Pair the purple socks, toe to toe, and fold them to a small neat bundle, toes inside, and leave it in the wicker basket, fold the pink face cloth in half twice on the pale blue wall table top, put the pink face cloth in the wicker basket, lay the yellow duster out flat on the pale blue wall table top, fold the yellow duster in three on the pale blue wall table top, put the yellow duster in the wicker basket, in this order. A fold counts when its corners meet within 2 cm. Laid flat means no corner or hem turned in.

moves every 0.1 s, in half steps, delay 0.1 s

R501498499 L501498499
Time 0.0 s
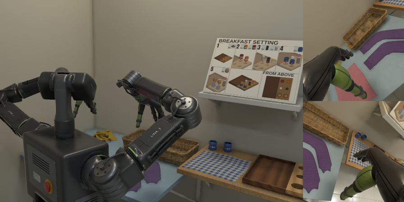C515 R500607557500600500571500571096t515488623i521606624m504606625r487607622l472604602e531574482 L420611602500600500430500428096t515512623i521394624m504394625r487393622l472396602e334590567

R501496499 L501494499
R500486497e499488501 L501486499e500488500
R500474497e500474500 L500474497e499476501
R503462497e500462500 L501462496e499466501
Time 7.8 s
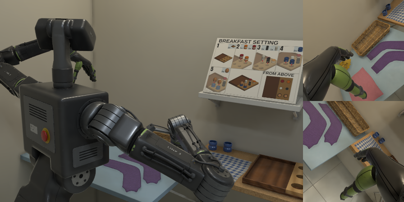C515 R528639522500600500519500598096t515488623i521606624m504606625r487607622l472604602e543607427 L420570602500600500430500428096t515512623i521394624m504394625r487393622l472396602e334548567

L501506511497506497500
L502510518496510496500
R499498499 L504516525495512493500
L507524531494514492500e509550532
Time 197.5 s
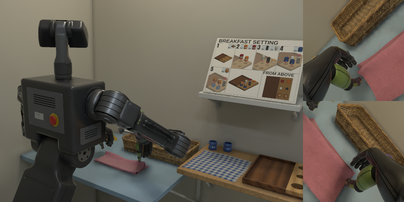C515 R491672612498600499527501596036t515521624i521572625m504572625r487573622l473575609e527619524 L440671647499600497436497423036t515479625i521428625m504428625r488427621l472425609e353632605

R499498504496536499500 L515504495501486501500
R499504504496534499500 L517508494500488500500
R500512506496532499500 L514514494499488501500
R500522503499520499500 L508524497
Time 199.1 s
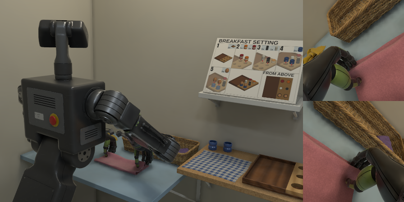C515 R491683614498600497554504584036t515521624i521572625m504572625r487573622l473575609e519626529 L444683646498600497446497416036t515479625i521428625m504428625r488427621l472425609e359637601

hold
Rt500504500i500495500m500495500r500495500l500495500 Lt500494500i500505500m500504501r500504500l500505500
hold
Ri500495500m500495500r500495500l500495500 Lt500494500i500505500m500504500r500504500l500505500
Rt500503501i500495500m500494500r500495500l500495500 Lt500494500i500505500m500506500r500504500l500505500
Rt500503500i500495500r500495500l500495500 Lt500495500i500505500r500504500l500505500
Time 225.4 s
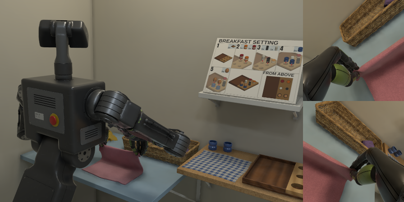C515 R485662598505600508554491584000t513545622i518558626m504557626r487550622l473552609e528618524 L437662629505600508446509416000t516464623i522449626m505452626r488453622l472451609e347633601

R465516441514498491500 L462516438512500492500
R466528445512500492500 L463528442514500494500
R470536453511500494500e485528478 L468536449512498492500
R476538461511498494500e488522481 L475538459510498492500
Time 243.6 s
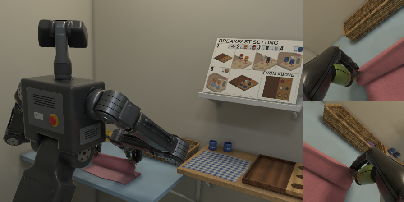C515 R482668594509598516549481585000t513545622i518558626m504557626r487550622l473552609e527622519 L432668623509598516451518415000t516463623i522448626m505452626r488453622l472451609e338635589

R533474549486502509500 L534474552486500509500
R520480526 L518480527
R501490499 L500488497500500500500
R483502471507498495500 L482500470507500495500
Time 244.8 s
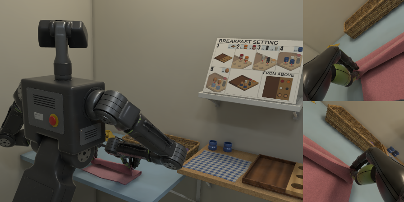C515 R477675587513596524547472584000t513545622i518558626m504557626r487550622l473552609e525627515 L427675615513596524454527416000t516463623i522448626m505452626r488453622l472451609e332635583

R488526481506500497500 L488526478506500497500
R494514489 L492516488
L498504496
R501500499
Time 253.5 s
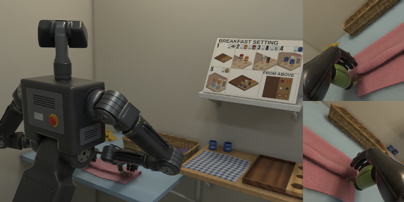C515 R474679583515595527546469583039t515520624i521574625m504574625r487573622l472576610e522631512 L424679611515595527454531417039t515481624i521427625m504427626r487426623l472424609e328634577

R502488491t500496500i500503500r500505499e506492503 L496488496t500503500i500496500m500496499
R504480490t500501500 L490480496
R509468484500496500500 L482468502499504501500
R516460479499490499500 L473458508499510501500
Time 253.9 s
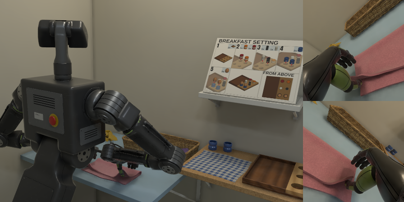C515 R475676582515595527546469583046t515516624i521577625m504577625r487577621l472580609e523629512 L423676611515595527454530417046t515484624i521423625m504423625r488422621l472421610e327633577

R520468483497480500500 L471466517497518503500
R519484488494470500500 L474480522496528504500
R519492491492464500500 L477486528496532504500
R519496491493464502500e545438471 L477490528496532504500
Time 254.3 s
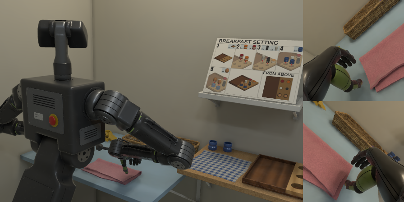C515 R478671578510596526530472591046t515516624i521577625m504577625r487578621l472580609e531622506 L417670615516596522440527425046t515484624i521423625m504423625r488422621l472421610e319620587

R518498489493464502500 L477492528495534506500
R518498489493464502500 L476492527495534506500
R518496492493464502500 L477490525494532503500
R517496494494464500500 L477492525494532503500
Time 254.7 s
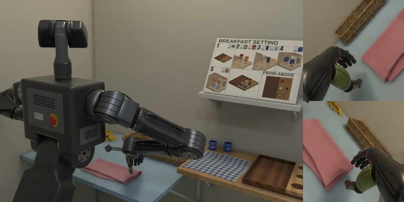C515 R482670576503598522505478597046t515516624i521577625m504577625r487578621l472580609e540609500 L412669621517598514421522443046t515484624i521423625m504423625r488422621l472421610e314600597

R513496495494466500500 L478492524496530504500
R510498495494466500500 L481492524496528504500
R506500500497466500500 L485492519497526503500
R501500501497468500500 L485492516500522503500
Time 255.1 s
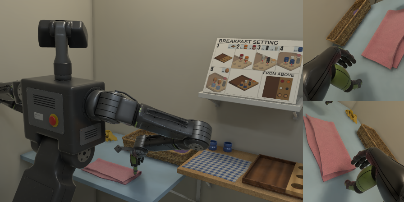C515 R485670576497598518478482596046t515516624i521577625m504577625r487578621l472580609e544599496 L408668626515599507409517462046t515484624i521423625m504423625r488422621l472421610e313587602

R497502503497470500500e507462531 L487494515500520503500
R495502506497470500500 L488496513500520503500
R493502507496470499500 L489496512500520503500
R490502508499468499500 L491496510499522504500
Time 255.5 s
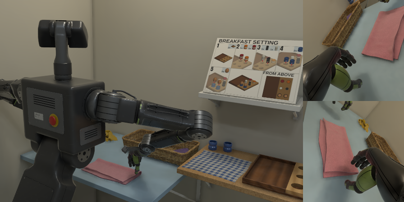C515 R484671577493599514456484589046t515516624i521577625m504577625r487578621l472580609e546591502 L405667629514599504404515477046t515484624i521423625m504423625r488422621l472421610e314583603

R489502509499466499500 L489496509499524504500
R489504509499464499500 L490494508500524503500
R491504510499464499500 L492494509500524503500
R491504510497464497500 L489496509499524504500
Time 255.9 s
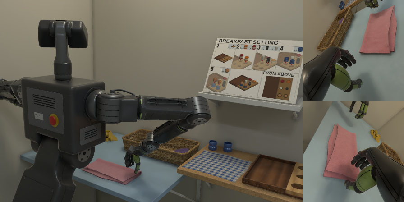C515 R481672579491599511434486574046t515516624i521577625m504577625r487578621l472580609e545581515 L403667632512599501401512495046t515484624i521423625m504423625r488422621l472421610e314583604

R491508510497466497500 L489496509499524504500
R492518509499470499500 L492494509500522503500e508504510
R493528505499474499500 L495494506500516503500
R497534500
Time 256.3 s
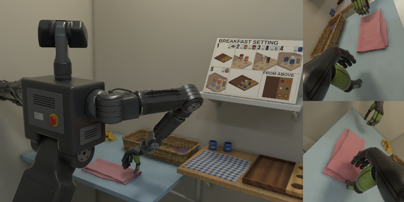C515 R479676582490599507418488556046t515516624i521577625m504577625r487578621l472580609e539573531 L401666634509600499401509512046t515484624i521423625m504423625r488422621l472421610e316585606

R500532497 L500498497501502501500
R500516497
L500498497
R500498497500500500500
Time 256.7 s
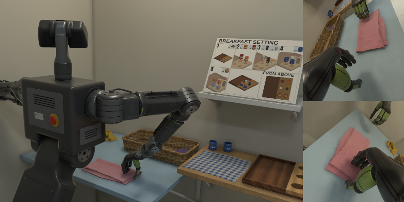C515 R479681582490599507416488553046t515516624i521577625m504577625r487578621l472580609e537577535 L401666634509600499401509514046t515484624i521423625m504423625r488422621l472421610e316585606

hold
hold
R501498499
L501498493
hold
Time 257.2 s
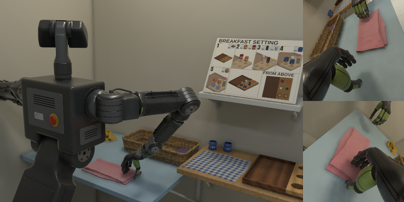C515 R479681582490599506416488553046t515516624i521577625m504577625r487578621l472580609e537577535 L401666635508600499401508514046t515484624i521423625m504423625r488422621l472421610e316585606

hold
hold
R505480494
R512462490
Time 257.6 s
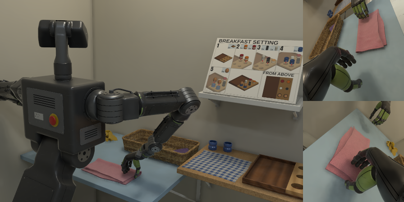C515 R479680582490599506416488553046t515516624i521577625m504577625r487578621l472580609e537575534 L401666634508600499401509514046t515484624i521423625m504423625r488422621l472421610e316585606

R516454488
R515456489e508462483
R508472491e508482483
R503488497e501494496
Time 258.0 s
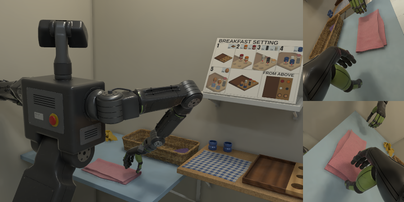C515 R482672580490599507416488553046t515516624i521577625m504577625r487578621l472580609e539568531 L401666634508600499401509514046t515484624i521423625m504423625r488422621l472421610e316585606

hold
L500494500500500500500
hold
hold
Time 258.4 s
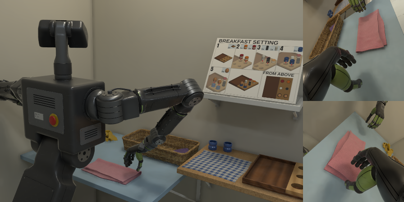C515 R482671580490599506416488553046t515516624i521577625m504577625r487578621l472580609e539567530 L401666634508600499401509514046t515484624i521423625m504423625r488422621l472421610e316585606

L501498496
hold
R501498496
hold
hold
R500498497
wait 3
R496500504503500500500
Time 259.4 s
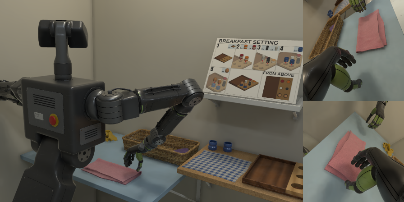C515 R482671580490599506416488553046t515516624i521577625m504577625r487578621l472580609e539567530 L401666634508600499401509514046t515484624i521423625m504423625r488422621l472421610e316585606

R488498513507502501500
R481498521511504502500
R476496529514506502500
R473496538516508501500
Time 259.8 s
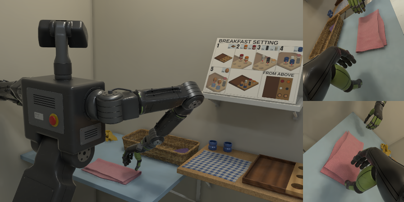C515 R479671584489599512417484554046t515516624i521577625m504577625r487578621l472580609e540573529 L401666634508600499401509514046t515484624i521423625m504423625r488422621l472421610e316585606

R474496541517508499500
R475496542517510499500
R479494541515514498500e502564483
R487496535511514497500e503572473
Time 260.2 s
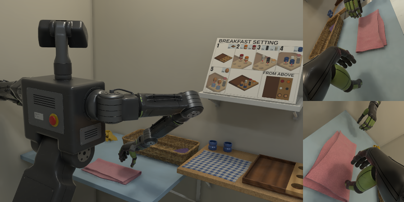C515 R474670593491597523420479557046t515516624i521577625m504577625r487578621l472580609e540580529 L401666634508600499401509514046t515484624i521423625m504423625r488422621l472421610e316585606

R494500524505512494500e500572470
R502502515501512493500e497570468
R507504504497510494500e495566463
R511506494491506495500e493566461
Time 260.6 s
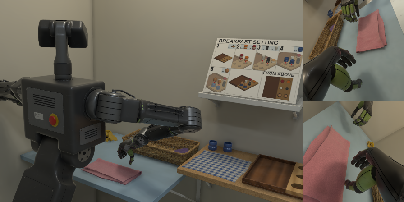C515 R473671600498596527425480564046t515516624i521577625m504577625r487578621l472580609e539595523 L401666634508600499401509514046t515484624i521423625m504423625r488422621l472421610e316585606

R515506484488500495500e490562458
R516508474487496499500e489556455
R514506467487492502500e488550457
R512504463487488502500e488544457
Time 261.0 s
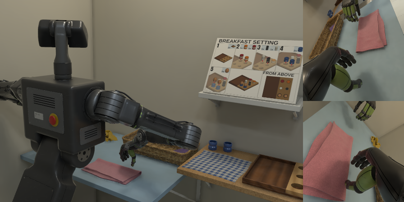C515 R476673596501598519426488566046t515516624i521577625m504577625r487578621l472580609e537608514 L401666634508600499401509514046t515484624i521423625m504423625r488422621l472421610e316585606

R514500461490486505500e488536459
R512498463492486506500e490530464
R510498466493488507500e490526469
R507496469495488506500e492520473
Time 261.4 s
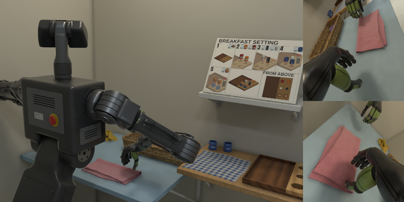C515 R478673587495599509419490558046t515516624i521577625m504577625r487578621l472580609e534618503 L401666634508600499401509514046t515484624i521423625m504423625r488422621l472421610e316585606

R507496474497490506500e492514479
R503496481497494506500e494508486
R502498489497496503500e497504494
hold
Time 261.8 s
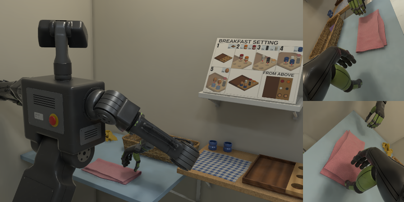C515 R479673582490599507417488554046t515516624i521577625m504577625r487578621l472580609e533620500 L401666634508600499401509514046t515484624i521423625m504423625r488422621l472421610e316585606

hold
hold
R501516499
R501532499
